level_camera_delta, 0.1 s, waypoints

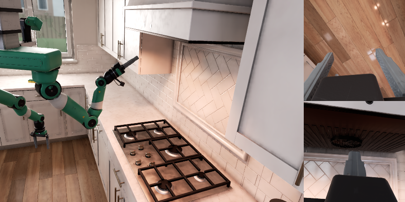R -75 220 1260, 79 -57 24, 31 3 -95, 0. L -768 964 1421, 0 100 0, 100 0 -6, 80. Base. Camera 1842, 2 35 93, 100 -7 0

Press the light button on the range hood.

R491425495503495487501 L500499499500500500500 B500500500
